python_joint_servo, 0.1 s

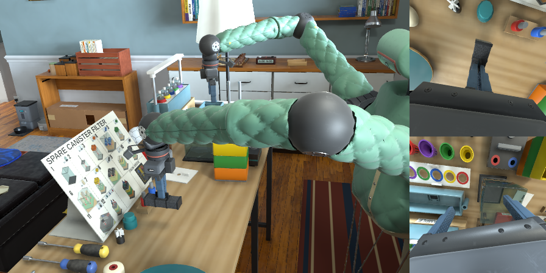R joints -16 120 26 111 -61 85 -149, 640 -475 248, 0 0 -100, 0 100 0, 110. L joints 122 26 -123 90 -60 74 32, 845 86 130, 0 0 -100, -33 -94 0, 4. Torso joints 595. Base. Camera 754 1066 717, -4 -92 -39, -100 7 -5
right.servo_j([-0.283, 2.103, 0.445, 1.933, -1.058, 1.490, -2.605])
right.gripper.move(0.110)
left.servo_j([2.131, 0.446, -2.154, 1.566, -1.051, 1.289, 0.560])
left.gripper.move(0.004)
torso.move(0.595)
base.move(0.000, 0.000, 0.000)

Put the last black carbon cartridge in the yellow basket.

right.servo_j([-0.283, 2.104, 0.446, 1.932, -1.057, 1.490, -2.606])
left.servo_j([2.175, 0.420, -2.128, 1.595, -1.015, 1.313, 0.620])
left.gripper.move(0.000)
torso.move(0.594)
